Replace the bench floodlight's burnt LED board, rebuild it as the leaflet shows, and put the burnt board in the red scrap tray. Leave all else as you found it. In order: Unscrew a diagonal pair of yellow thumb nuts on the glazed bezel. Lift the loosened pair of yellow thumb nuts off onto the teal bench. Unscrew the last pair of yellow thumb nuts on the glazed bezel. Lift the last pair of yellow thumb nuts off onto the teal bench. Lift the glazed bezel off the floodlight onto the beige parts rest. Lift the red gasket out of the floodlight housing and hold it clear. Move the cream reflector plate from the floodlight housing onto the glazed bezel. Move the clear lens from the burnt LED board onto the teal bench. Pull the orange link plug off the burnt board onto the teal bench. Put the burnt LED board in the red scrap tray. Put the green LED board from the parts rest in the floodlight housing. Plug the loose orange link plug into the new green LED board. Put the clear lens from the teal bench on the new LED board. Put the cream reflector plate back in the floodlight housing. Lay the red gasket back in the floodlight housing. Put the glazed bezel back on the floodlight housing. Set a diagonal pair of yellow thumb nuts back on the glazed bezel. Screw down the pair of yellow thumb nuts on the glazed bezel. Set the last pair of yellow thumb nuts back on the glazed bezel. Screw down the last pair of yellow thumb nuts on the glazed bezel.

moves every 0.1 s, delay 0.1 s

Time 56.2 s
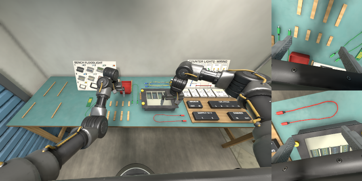C548 R561652354500600500400500494110e609570321 L461650371500600500400500495110e450619299

hold
L500499500
L500497502501502501500
L501494506503504503500
L502489510506507504500
L504484514508510506500
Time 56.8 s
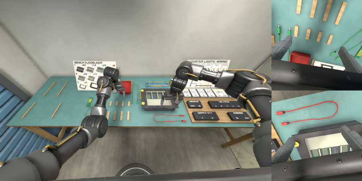C548 R561652354500600500400500494110e609570321 L461649372498600502400498497110e450618299

L506480517510513508500
L509476519512516510500
L512473520513519511500
L514469521514521513500
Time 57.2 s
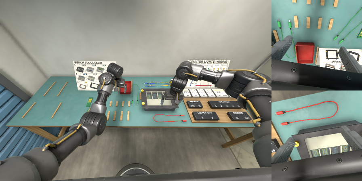C548 R561652354500600500400500494110e609570321 L464640380488598518402485515110e448615302

L518466521515524516500
L522465520515527518500
L525466517514529520500
L529468513514531522500e494482514
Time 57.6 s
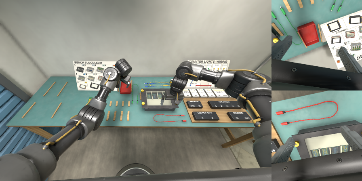C548 R561652354500600500400500494110e609570321 L472626389477587544420457542110e445610307

L530472509513534525500
L528477506511538529500
L524483505507545535500
L516491503503547538500e473483512
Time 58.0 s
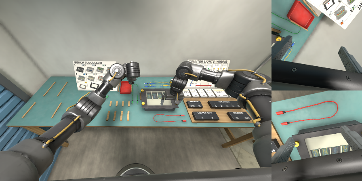C548 R561652354500600500400500494110e609570321 L485613393479564574481423561110e438599315

L509498501501544537500e470486508
L507502498500542536500e471487506
L510504494500543536500e474483505
L514505490500544537500e478481506
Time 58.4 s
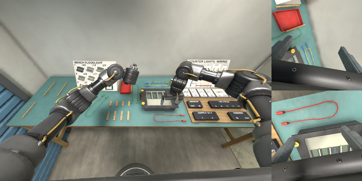C548 R561652354500600500400500494110e609569321 L490612393499556583562435545110e426592318

L516508486500544538500e482479507
L516512483500546539500e484476507
L511515480500545538500e485475507
L505519476500545537500e486474506
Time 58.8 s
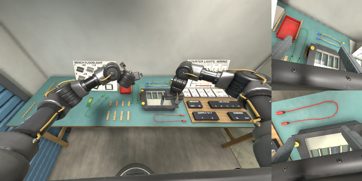C548 R561652354500600500400500494110e609570321 L497617387519561576598486487110e419583321

L498521474499544536500e486473506
L491522473499544535500e487474504
L484523473498542532500e486474503
L478523472496541530500e487474502
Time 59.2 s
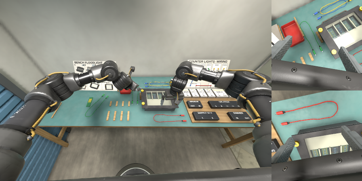C548 R561652354500600500400500494110e609570321 L496625377527573562571528436110e415574322

L473521472495539528500e489476501
L470519472494537525500e489478500
L467517472493535523500e490478500
L465514473492533520500e489479499
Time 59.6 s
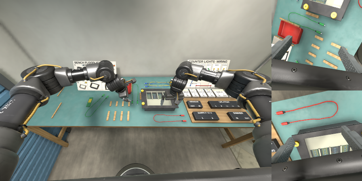C548 R561652354500600500400500494110e609570321 L483636363522589539500540408110e408562323

L465511475491530517500e491480498
L467508477491527515500e494481499
L468506478491524513500e493483498
L470504479491521510500e493486498
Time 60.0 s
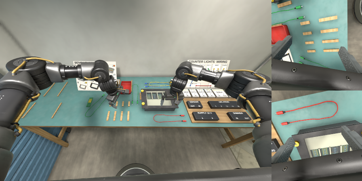C548 R561652354500600500400500494110e609570321 L469641354513597522456525414110e405556322

L474501482491518508500e494487498
L477501484492515506500e496488498
L480501486493512505500
R500499500 L485499489495510504500
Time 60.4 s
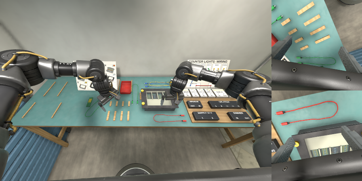C548 R561652354500600500400500494110e609570321 L457642346504600507431508428110e402550321

L489500492496507503500
L493499495497504502500
L497499498
hold
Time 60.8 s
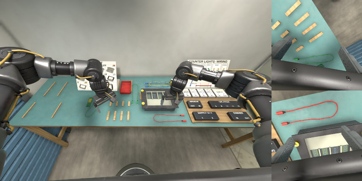C548 R561652354500600500400500494110e609570321 L452641342500600500423500436110e401548321

hold
B501500499
B510500492
B524500479
R501502503 B538499467
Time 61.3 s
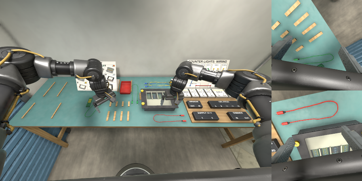C547 R561651355500600500400500494110e610570324 L452641343500600500423500436110e402548326

L503503508 B546498460
R503504506 L503503507499501500500 B549498457
L502501502 B546498461
B538499468
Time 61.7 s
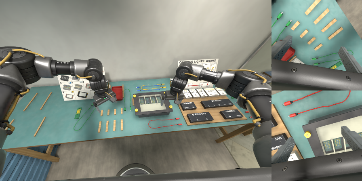C548 R561652353500600500400500495110e609569320 L452642341500600500423500436110e401548319

B524499480
hold
R497497494 L497497493
hold
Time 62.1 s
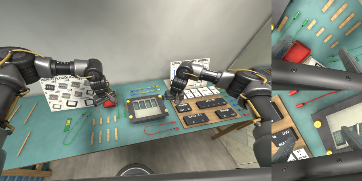C548 R561652353500600499400500494110e609569319 L452642341500600499423499437110e401548318

hold
hold
hold
hold
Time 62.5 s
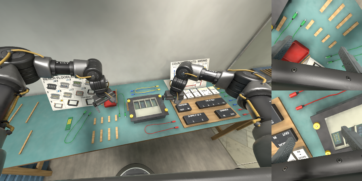C548 R561651354500600500400500494110e609570322 L452641342500600500423500437110e401548321

hold
hold
hold
R498497512500505500460e492490506 L512500501500501500460e511495503
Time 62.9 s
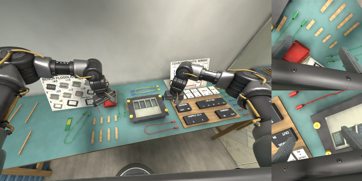C548 R561652354500600500400500494110e609570322 L452641342500600500423500437110e401548321

R496495527500510500460e483481512 L525501502500503500460e526490508
R494491538500513500460e474474516 L536500501500505500460
R493489542500515500500e467471516 L541500500500505500460
R492487544500517500460e460473516 L543500500500505500460
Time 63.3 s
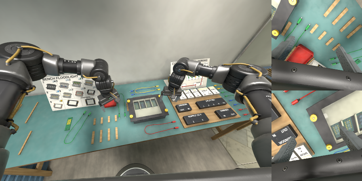C548 R559649365500600499400500510089e598559327 L463641342500600500420500441084e414545324

R491486545501518500460e456481516 L544499499500506500463
R492488544501517500473e452493513 L542500499500506500500
R493489542500515500500e442498511 L541499501500505500500
R495493532500512499500e444503508 L532501500500504500500
